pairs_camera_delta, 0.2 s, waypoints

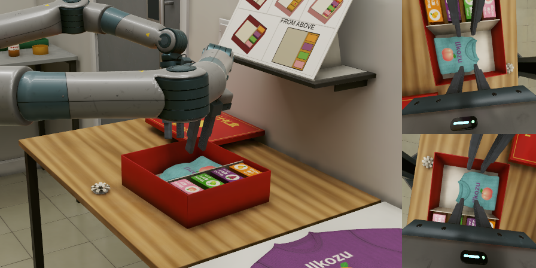R -12 32 1646, -20 82 53, 80 -17 57, 30. L -75 1 1734, 3 100 5, -79 5 -61, 30. Base. Camera 714, 2 -94 -33

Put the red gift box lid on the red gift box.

R: position x=-2 y=-7 z=+4 rotation rx=-0.8 ry=+1.4 rz=-2.4 grip=-3 | L: position x=-6 y=-14 z=+17 rotation rx=+2.1 ry=+0.7 rz=-0.5 grip=-3 | base forward=+0 left=+0 turn_left=+0.0
